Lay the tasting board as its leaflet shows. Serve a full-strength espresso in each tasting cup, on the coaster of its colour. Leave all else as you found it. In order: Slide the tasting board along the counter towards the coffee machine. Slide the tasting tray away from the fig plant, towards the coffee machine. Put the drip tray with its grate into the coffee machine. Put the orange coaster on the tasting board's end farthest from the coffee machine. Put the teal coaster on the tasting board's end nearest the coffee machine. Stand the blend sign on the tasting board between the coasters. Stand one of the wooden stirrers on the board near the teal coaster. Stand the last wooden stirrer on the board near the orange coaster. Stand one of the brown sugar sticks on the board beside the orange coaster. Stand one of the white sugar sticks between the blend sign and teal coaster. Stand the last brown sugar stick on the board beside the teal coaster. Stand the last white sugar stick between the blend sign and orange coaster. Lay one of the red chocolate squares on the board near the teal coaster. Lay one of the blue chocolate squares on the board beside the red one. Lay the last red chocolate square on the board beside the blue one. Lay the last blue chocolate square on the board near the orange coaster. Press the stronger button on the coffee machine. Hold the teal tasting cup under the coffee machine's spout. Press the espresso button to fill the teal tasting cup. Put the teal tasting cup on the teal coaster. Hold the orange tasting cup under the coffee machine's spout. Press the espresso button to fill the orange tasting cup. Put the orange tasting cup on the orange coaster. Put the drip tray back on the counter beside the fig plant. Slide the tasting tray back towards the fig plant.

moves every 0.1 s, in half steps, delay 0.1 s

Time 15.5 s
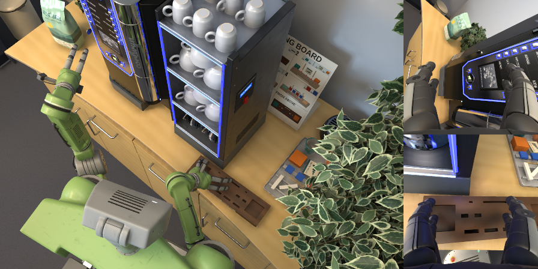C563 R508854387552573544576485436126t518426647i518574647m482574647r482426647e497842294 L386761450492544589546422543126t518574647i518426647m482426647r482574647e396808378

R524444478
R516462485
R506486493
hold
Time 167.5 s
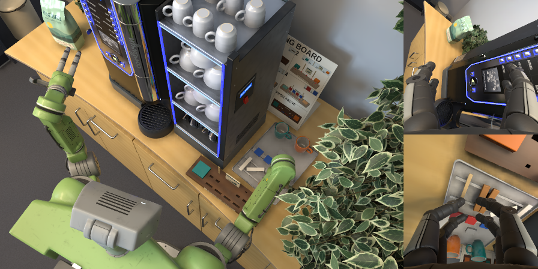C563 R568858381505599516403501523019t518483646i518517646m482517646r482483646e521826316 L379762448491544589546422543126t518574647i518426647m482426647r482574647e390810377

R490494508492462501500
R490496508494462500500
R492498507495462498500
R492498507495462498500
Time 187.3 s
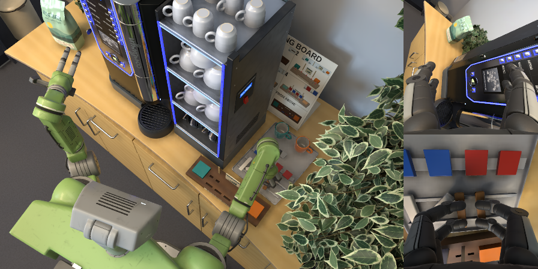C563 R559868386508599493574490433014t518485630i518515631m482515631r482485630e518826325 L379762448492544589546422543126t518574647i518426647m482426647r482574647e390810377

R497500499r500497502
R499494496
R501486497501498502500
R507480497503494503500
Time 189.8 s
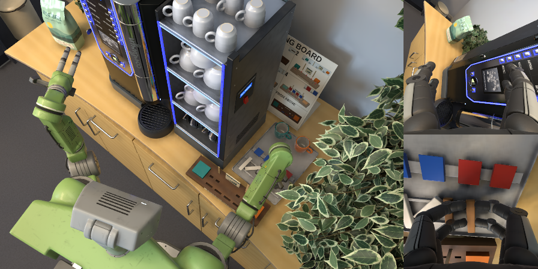C563 R565869385500600500581500442011t518487631i518513631m482513631r482487631e523826324 L379762448492544589546422543126t518574647i518426647m482426647r482574647e390810377

Rt500502497i500494496m500495496r500505496
R499494496502502499500m500495496r500505496
R499478496
R495464493507500497500t500503498m500495497r500506496
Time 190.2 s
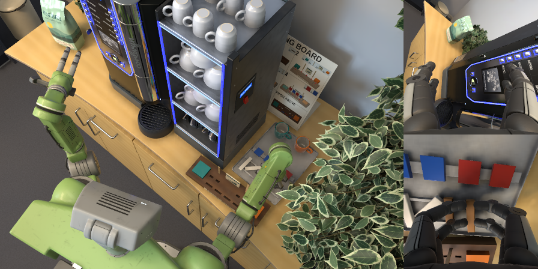C563 R565866385500600501581501441011t518486630i518513630m482513630r482486631e523825323 L379762448491544589546422543126t518574647i518426647m482426647r482574647e390810377

R489462487516502492500t500504498i500494497m500494497r500507496
R485462482523504487500t500505498i500493497m500493497r500508496
R481458479527504486500
R479454478530504482500t500506497i500491495m500491495r500510495
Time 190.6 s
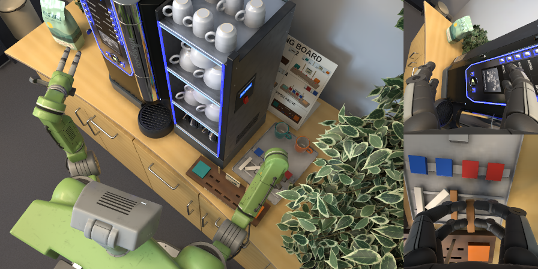C563 R562857382511598519580503440010t518487630i518513631m482513631r482487630e517830315 L379762448491544589546422543126t518574647i518426647m482426647r482574647e390810377

R479454478532506482500
R478456476532506484500i500489494m500489494r500511494
R478458476532506484500t500507496i500488493r500512493
R476464475532506482500m500488493r500513493
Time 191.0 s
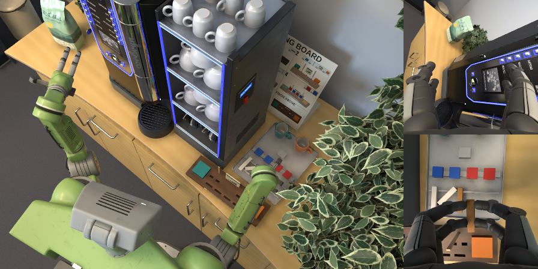C563 R558848379523589539578507438010t518487630i518513631m482513630r482487631e509839303 L379762448492544589546422543126t518574647i518426647m482426647r482574647e390810377

R470470473533504481500t500508495i500487492m500487492r500514492e445524422 Le501500504
R467478468533504481500
R463486465534506483500t500509495i500485491m500485491r500515491
R463496463534506483500
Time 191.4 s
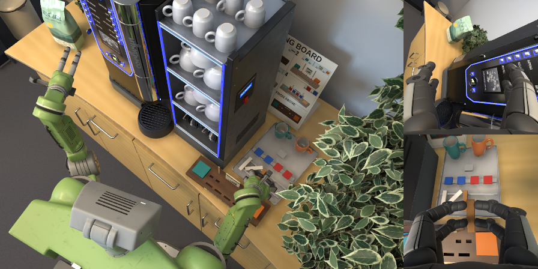C563 R551843373536573558577512437010t518487630i518513631m482513630r482487630e496845286 L379762448491544589546422543126t518574647i518426647m482426647r482574647e390810378

R461502464533504481500t500510494i500484490m500484490r500516490
R461508464533504481500i500483489m500483489r500517489
R464512467533506481500t500511493r500518489
R473520474532506482500i500482488m500482488r500519488
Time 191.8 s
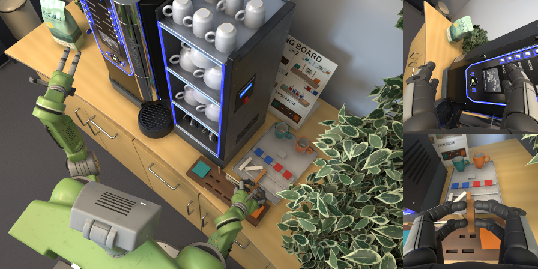C563 R543843366548551571576517437010t518487630i518513631m482513630r482487630e484849261 L379762448492544589546422543126t518574647i518426647m482426647r482574647e390810378

R483530483530504484500t500512492i500481487m500481488
R492536490525502486500
R497540497519502489500t501513491i500480486m500480486r500520486
R499532498512502493500
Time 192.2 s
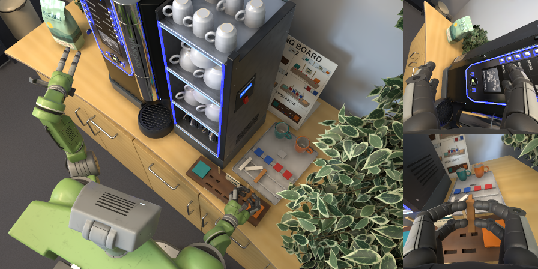C563 R541849364554532578576521439010t518487630i518513631m482513630r482487630e480846245 L379762448492544589546422543126t518574647i518426647m482426647r482574647e390810378

R500516500t500514490i500479484m500479485r500522485
hold
Rt500515490i500477484m500477484r500523484
hold
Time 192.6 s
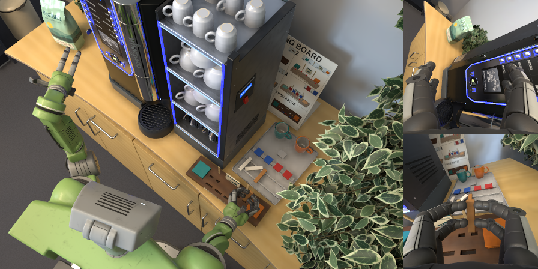C563 R541851364554530578576521439010t518487630i518513631m482513630r482487630e480846244 L379762448492544589546422543126t518574647i518426647m482426647r482574647e390810378

R501506497e500516500
R501518497501500497500
R499520498
R499514498
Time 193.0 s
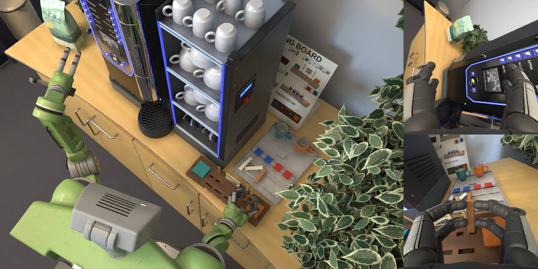C563 R541854364555529578576521439010t519487631i518513631m482513630r482487631e480848243 L379762448492544589546422543126t518574647i518426647m482426647r482574647e390810378

R503510497
R509506496t499515489i500476482m500477483r500524483
R507504497502502495500
R496504495506504481500
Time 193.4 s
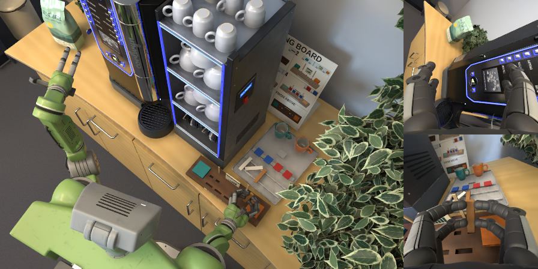C563 R542855364557526578576519438010t518487631i518513631m482513630r482487631e479848243 L379762448492544589546422543126t518574647i518426647m482426647r482574647e390810378

R489504493507504472500
R487504494510502469500
R487504494510502471500
R485506495511502472500
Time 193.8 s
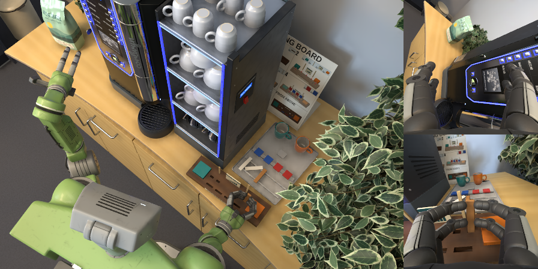C563 R539856363561511578578507438010t518487631i518513631m482513630r482487631e486848238 L379762448492544589546422543126t518574647i518426647m482426647r482574647e390810378

R488506496508502476500
R490506497504500483500
R495506498504500492500
hold
